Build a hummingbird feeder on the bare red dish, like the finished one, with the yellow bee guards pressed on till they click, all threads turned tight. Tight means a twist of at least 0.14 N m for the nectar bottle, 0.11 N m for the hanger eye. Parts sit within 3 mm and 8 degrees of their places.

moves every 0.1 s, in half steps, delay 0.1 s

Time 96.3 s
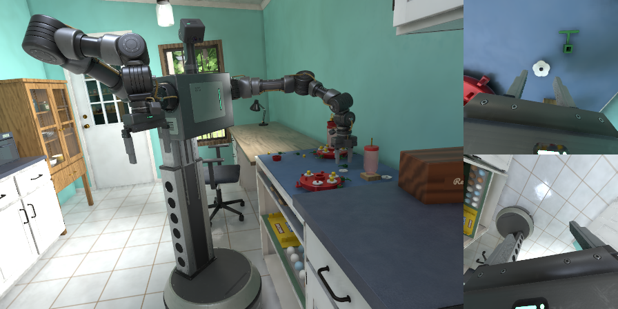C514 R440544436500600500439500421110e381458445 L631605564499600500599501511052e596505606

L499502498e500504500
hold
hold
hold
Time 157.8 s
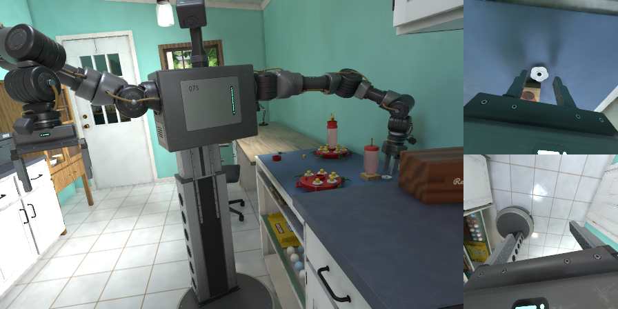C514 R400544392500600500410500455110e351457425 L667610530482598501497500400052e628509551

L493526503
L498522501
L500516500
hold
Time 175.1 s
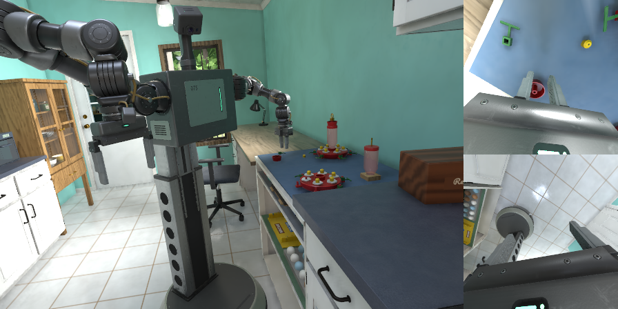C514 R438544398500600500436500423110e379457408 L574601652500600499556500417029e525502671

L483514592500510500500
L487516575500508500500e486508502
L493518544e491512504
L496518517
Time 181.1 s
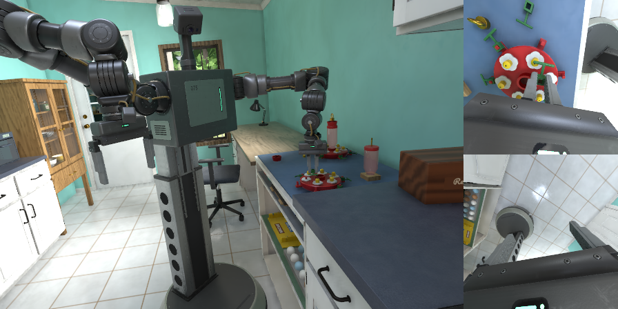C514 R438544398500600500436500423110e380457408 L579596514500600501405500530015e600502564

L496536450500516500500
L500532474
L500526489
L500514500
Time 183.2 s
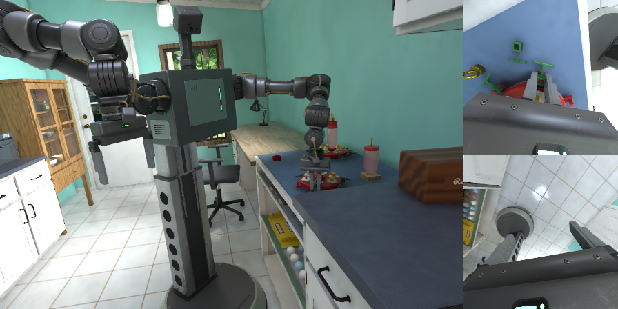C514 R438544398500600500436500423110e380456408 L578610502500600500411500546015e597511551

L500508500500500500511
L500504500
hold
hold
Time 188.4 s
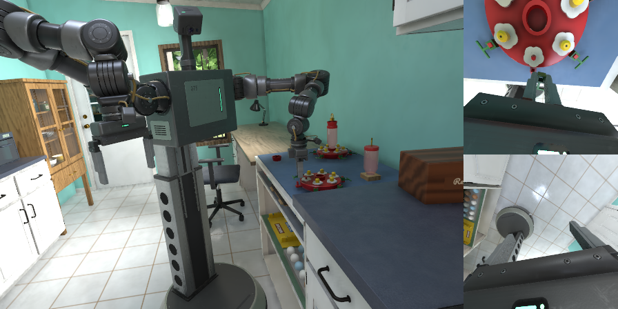C514 R438544398500600500436500423110e379457408 L566601520500600500500500400015e600507563

L493516514
L498514505
L500510500
L500506500
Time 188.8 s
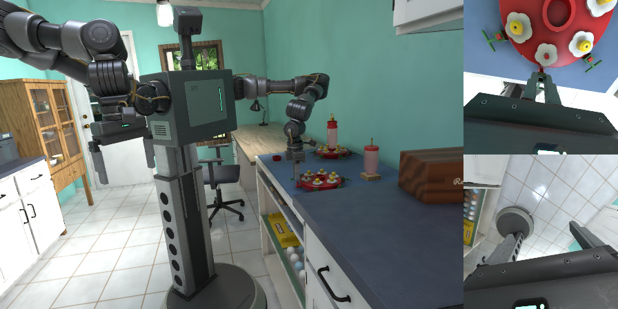C514 R438544398500600500436500423110e379457408 L563604523500600500506500400015e600510564

hold
hold
L500502500
hold
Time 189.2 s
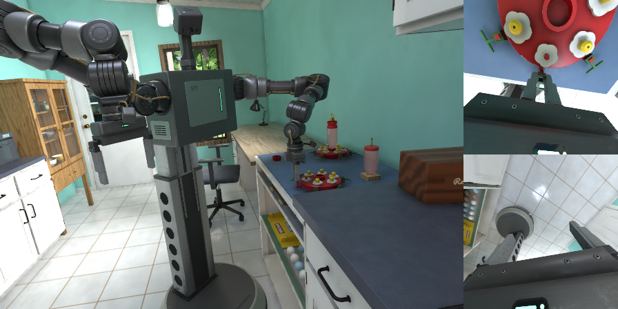C514 R438544398500600500436500423110e380457408 L563605523500600500506500400015e600511564

L500500500
hold
L500500500
L502502499
L502506499
L500510500
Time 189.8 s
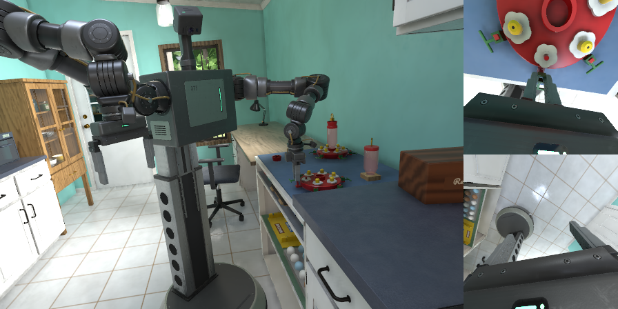C514 R438544398500600500436500423110e380457408 L564605523500600500506500400015e600511564

L501512502
L501512502500498500500
L500510500
L500510500
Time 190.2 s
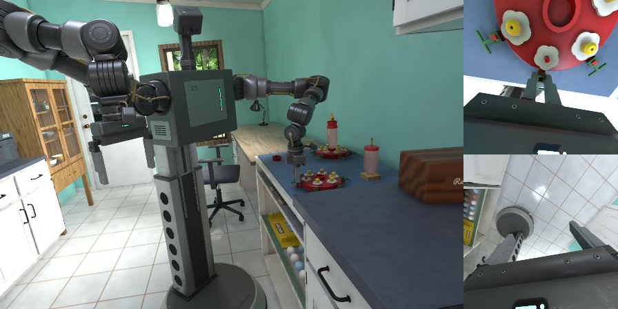C514 R438544398500600500436500423110e379457408 L564608523500600500507500400015e600513565

L500512500
L500512500
L500512500
L500510500500500500511
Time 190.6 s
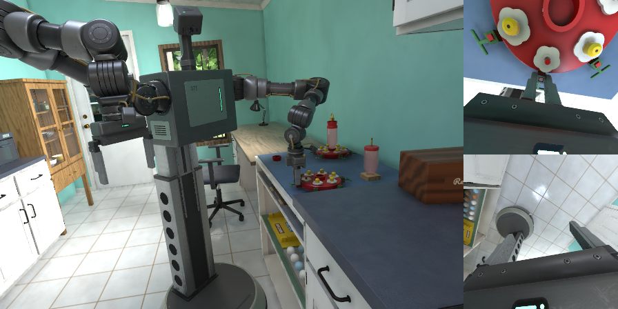C514 R438544398500600500436500423110e379457408 L564610523500600500507500400015e600515564

hold
hold
hold
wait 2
L501478502
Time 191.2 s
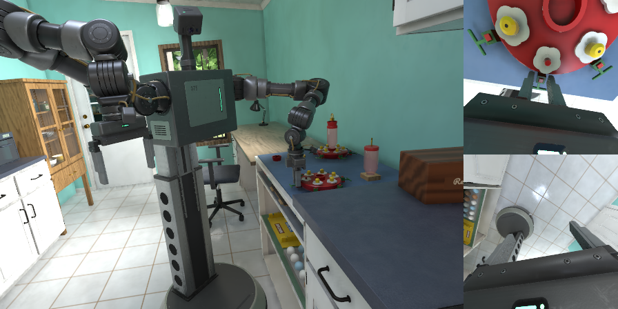C514 R438544398500600500436500423110e379457408 L564611523500600500507500400026e600516564

L503456507500500500504e503458503
L512442532500498500500e510448537
L520440566500496500500
L529458592500496500500
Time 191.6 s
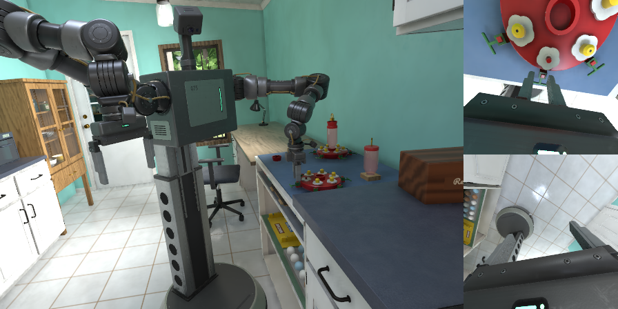C514 R438544398500600500436500423110e380457408 L565604526500600500507500400027e601509567

L535480607500496500500
L537498610501494502500
L538502612
L538504612502496499500e464494644
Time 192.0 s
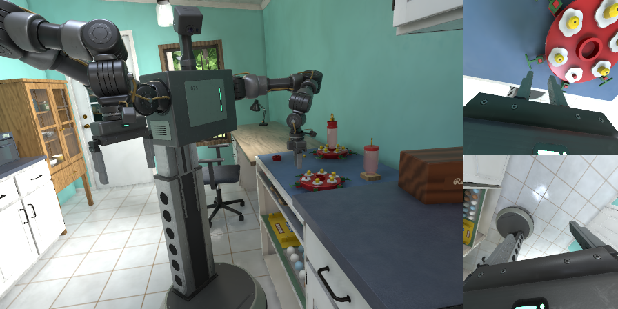C514 R438544398500600500436500423110e379457408 L571598546500600499510499401030e600505594

L537504610502496499500
L537504610500496500500
L537506615500496500500
L538504612502496499500
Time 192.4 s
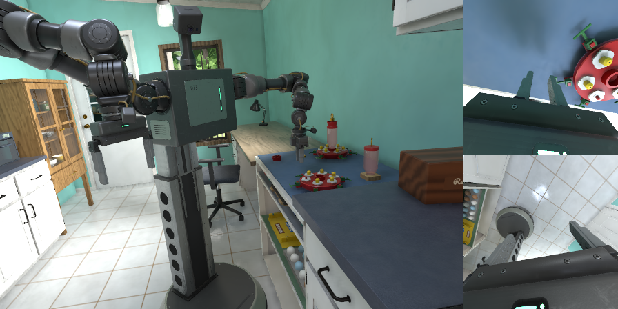C514 R438544398500600500436500423110e380457408 L579599569500600500513500401030e590505624

L538504612502496499500
L537504610500496500500
L538504612499496498500
L537504610501496497500e423510564
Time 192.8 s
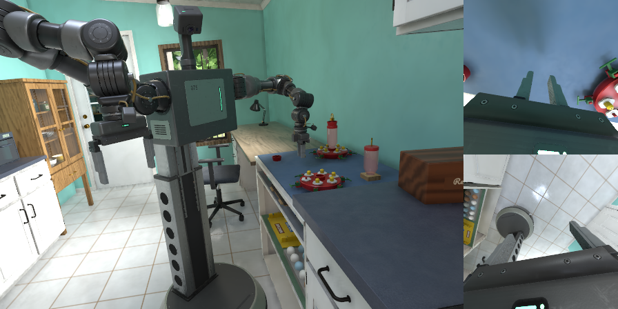C514 R438544398500600500436500423110e380457408 L587600593499600500516500401030e573506646

L537504610502496499500e434512550
L537506610500496500500e441510541
L539506610500496500500e451504532
L538506608502496499500e462502523
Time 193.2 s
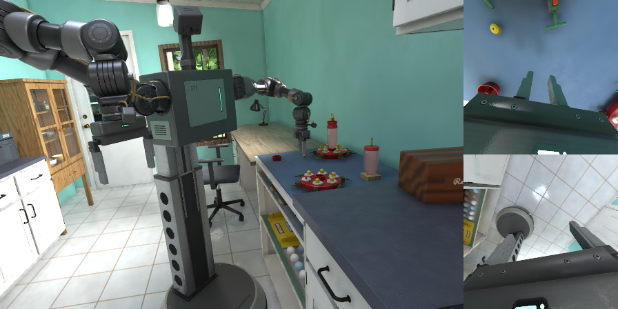C514 R438544398500600500436500423110e379457408 L594601616500600499519500402030e558508658

L535506600502496499500e476502515
L530510589e486500508
L525516574502498499500e496500502
L516518543
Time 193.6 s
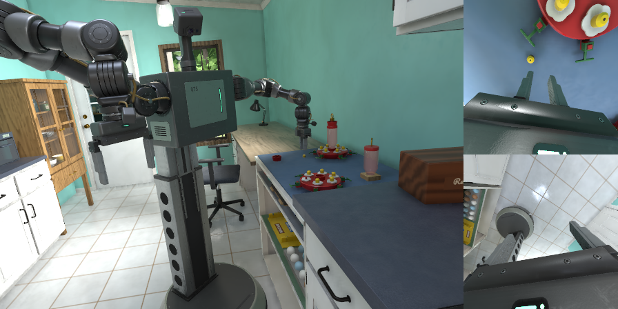C514 R438544398500600500436500423110e379457408 L601602637499600500522500402030e552508661

L506518515
hold
L499502498
hold
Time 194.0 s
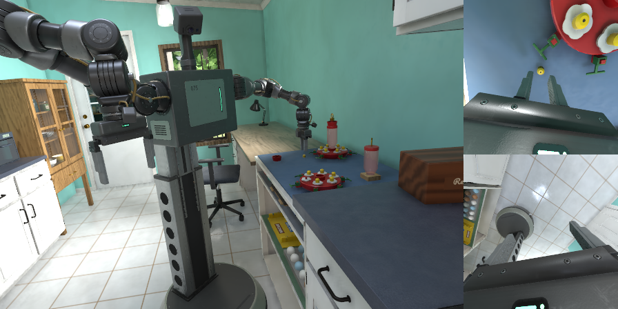C514 R438544398500600500436500423110e380457408 L603606643500600500522500402030e553508661

hold
hold
L500514500
L500528500
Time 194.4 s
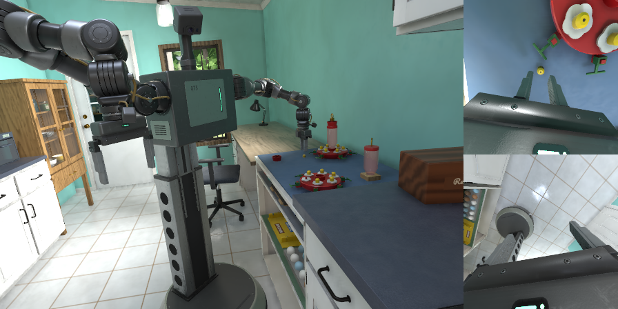C514 R438544398500600500436500423110e380457408 L603606643500600500522500403030e553508661

L500538500
L500538500
L500530500
L500520500
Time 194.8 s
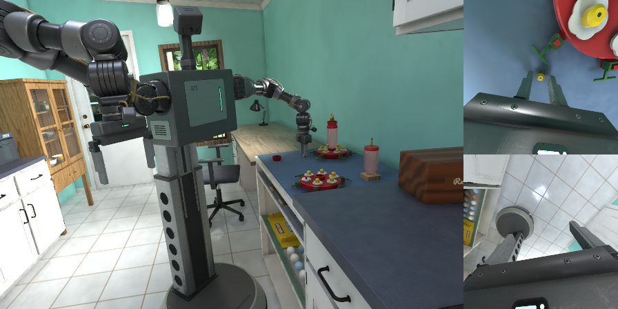C514 R438544398500600500436500423110e379457408 L603613643500600500522500402030e556508659

hold
hold
hold
L500500500500500500470
hold
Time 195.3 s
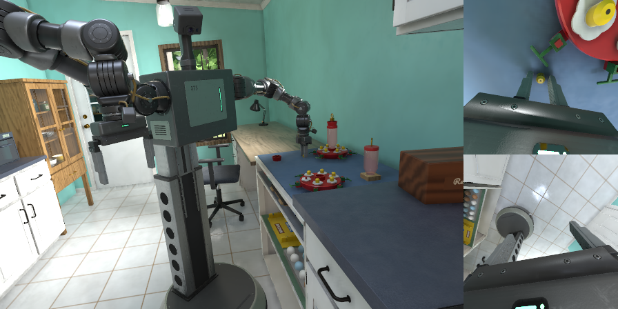C514 R438544398500600500436500423110e380457408 L603615643500600500522500403030e557508658

hold
hold
hold
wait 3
L499480498
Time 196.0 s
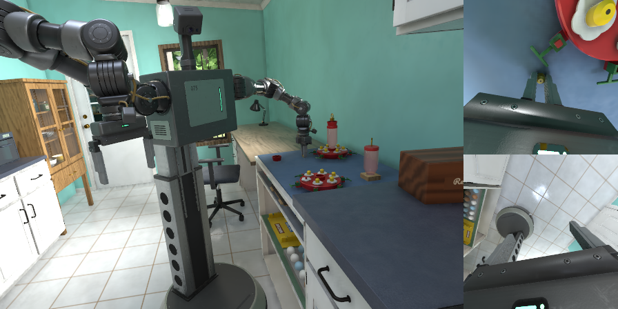C514 R438544398500600500436500423110e380457408 L603615643500600500522500403016e557508658

L497456493
L493432473e472502516
L487422449e477502512
L481434421e501488502
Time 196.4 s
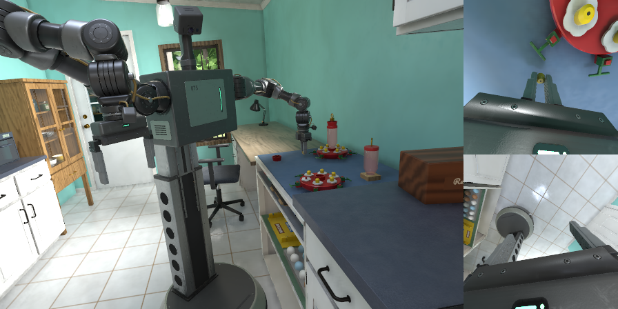C514 R438544398500600500436500423110e380457408 L602607640500600500522500403016e553508661

L477458401e525476487
L471482388e540486476
L472490384498500501500e550494470
L472496386
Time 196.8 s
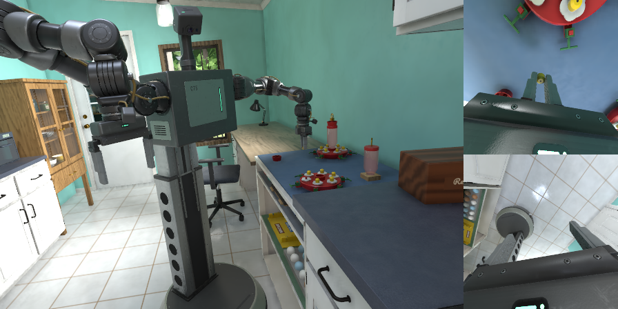C514 R438544398500600500436500423110e380457408 L598597622500600501522501403016e556506659

L470498385
L471498386
L472498384
L472498386
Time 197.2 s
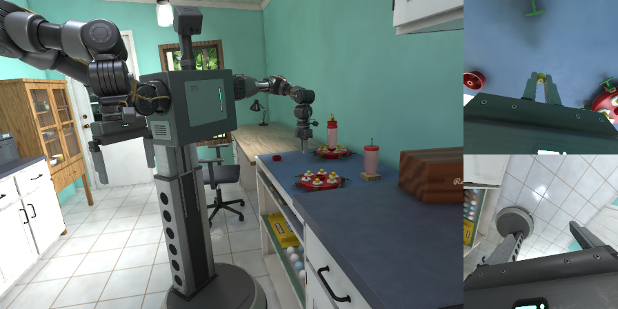C514 R438544398500600500436500423110e380457408 L592597598501600500522500403016e569506649

L471498386e580500407
L471496386
L472494386
L470498385e567490373
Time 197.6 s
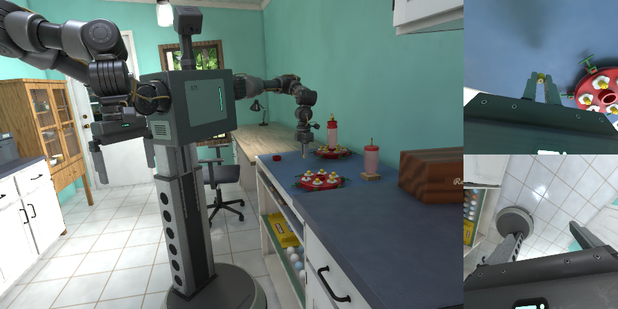C514 R438544398500600500436500423110e380457408 L586596574501600500522500402016e586506630

L471498386e558484366
L473496387e548482364
L471496388e534490368
Re498500501 L472498390e523484366
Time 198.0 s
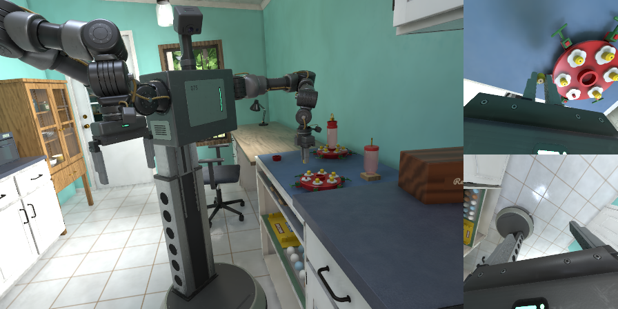C514 R438544398500600500436500423110e380457408 L580596551500600500522500403016e598504603

L475502396e513482373
L481508415e504490398
L483514435e500502424
Re499502498 L490516461
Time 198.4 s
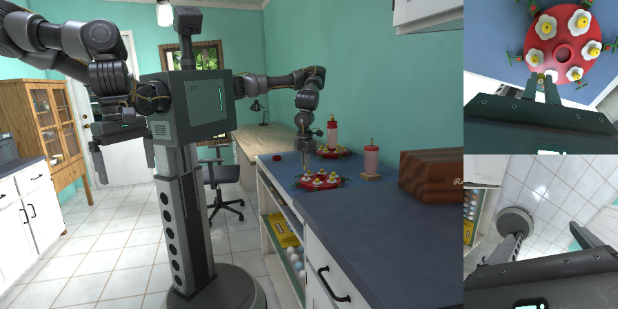C514 R438544398500600500436500423110e380457408 L575596529500600500522500403016e601501577

L496516480
L498516494
L499508498
L500506500
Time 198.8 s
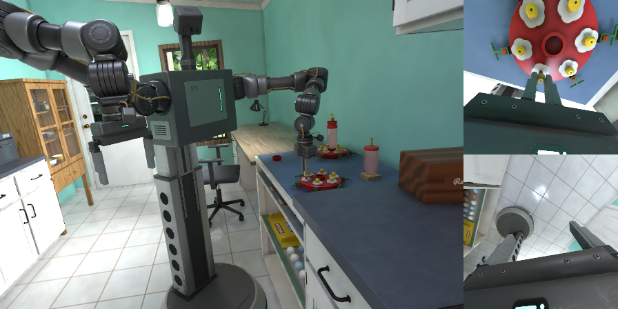C514 R438544398500600500436500423110e379457408 L574599523500600500522500403016e601503570

L501504502
hold
hold
hold
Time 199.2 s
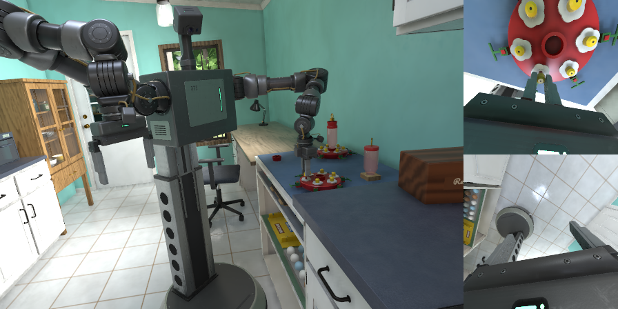C514 R438544398500600500436500423110e379457408 L574600524500600500522500403016e601504570

L500500500
L500502500
L501506502
L501510502
L501512502
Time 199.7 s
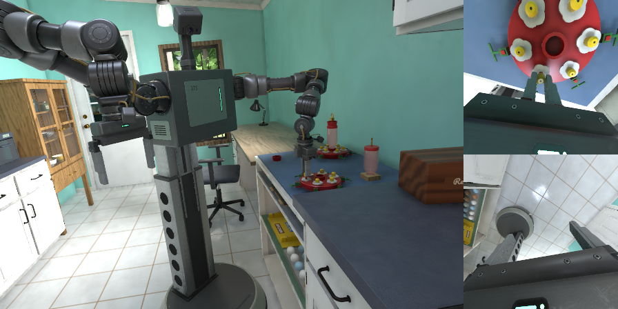C514 R438544398500600500436500423110e379457408 L574601524500600500522500403016e601505570

L500512500
L500512500
L500514500
L500512500
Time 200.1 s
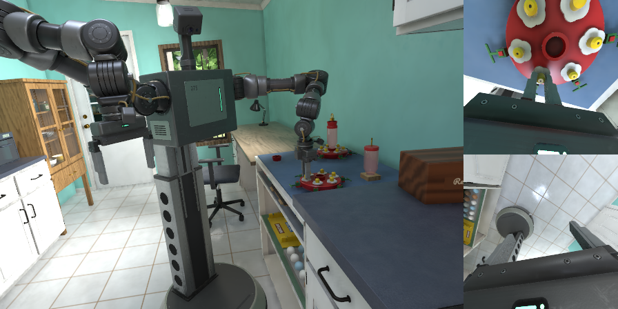C514 R438544398500600500436500423110e379457408 L574604524500600500522500403016e601506570

L500512500
L501518502
L501518502
L501518502
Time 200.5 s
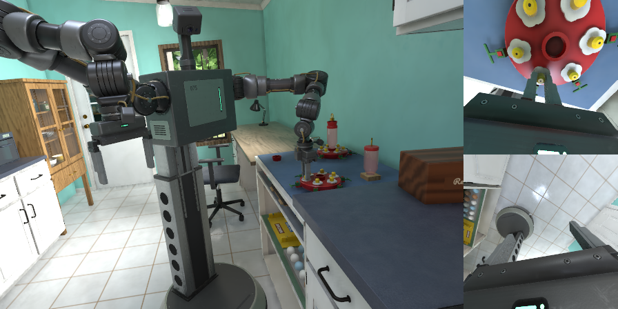C514 R437544398500600500436500423110e379457408 L574604524501600500522500403016e601507570

L501516502
L501510502
L501506502
L501500502
L501496502
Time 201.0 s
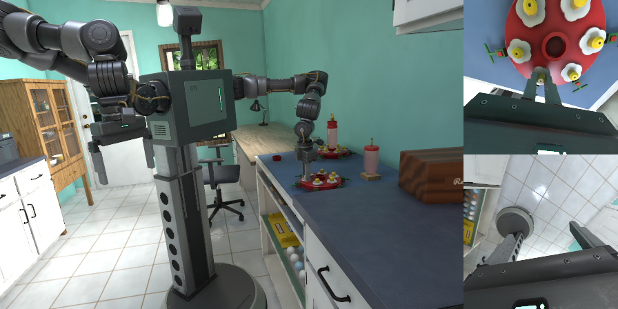C514 R438544398500600500436500423110e379457408 L574604524500600500522500403016e601507570

hold
L500496500
hold
hold
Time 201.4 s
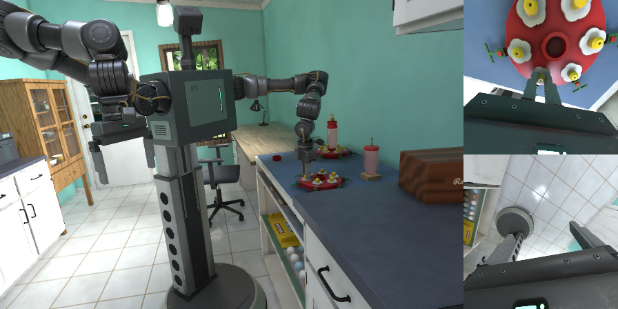C514 R438544398500600500436500423110e379457408 L574604524500600500522500403016e601507571

hold
L500500500
L500502500500500500512
hold
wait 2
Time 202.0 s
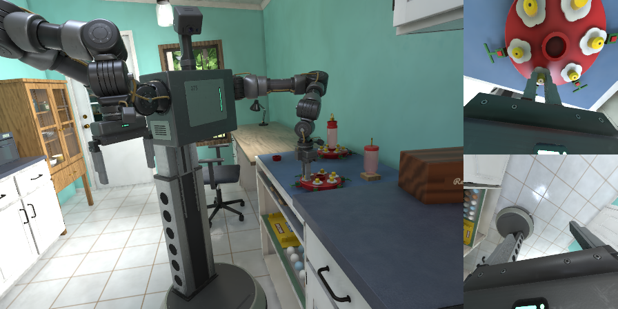C514 R438544398500600500436500423110e379457408 L574604524500600500522500403016e601507571

L500498500
L500480500500498500500
L505460502500494500540
L528442503500486500540e500454520
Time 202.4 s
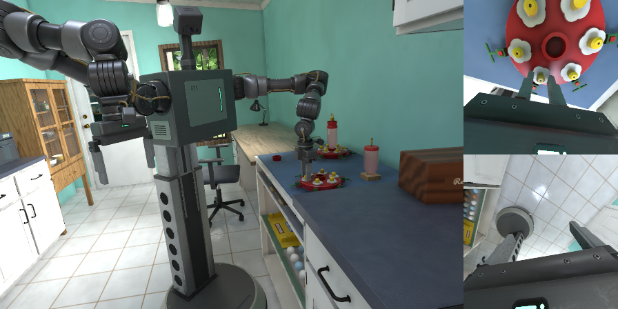C514 R438544398500600500436500423110e379457408 L574603524500600500523500403028e601506571

L553432506500478500536e501446537
L574436510500470500500e498452546
L586446513500466500500e497458543
L596454515500466500500e495456533
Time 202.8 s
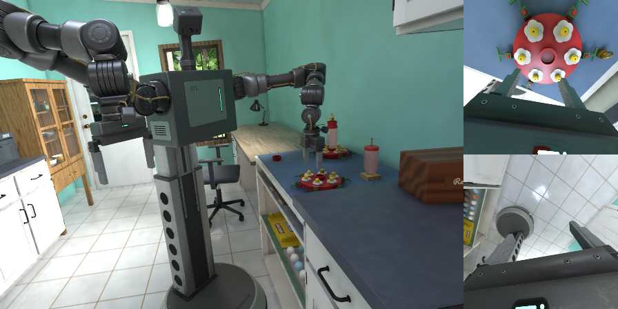C514 R438544398500600500436500423110e379457408 L584590525500600500537500407078e601496578

L603456512500466500500e494456527
L604460514500468500500
L604458514500468500500
L604458514502468499500
